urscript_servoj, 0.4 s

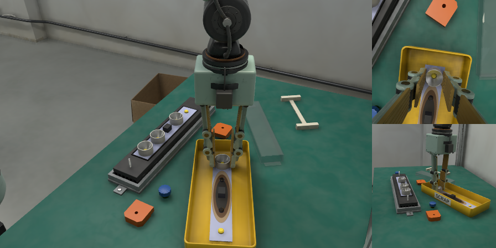R joints 64 48 110 0 22 -88, 345 -656 36, 0 0 -100, 40 -91 0, 35. Torso joints 166. Camera -242 -914 578, 70 42 -57, 49 -87 -4
servoj([1.1234, 0.8387, 1.9244, 0.0005, 0.3815, -1.5407])
rq_move(205)
set_torso([0.166])

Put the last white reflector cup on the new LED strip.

servoj([1.0931, 0.7634, 1.9525, 0.0025, 0.4251, -1.4447])
rq_move(213)
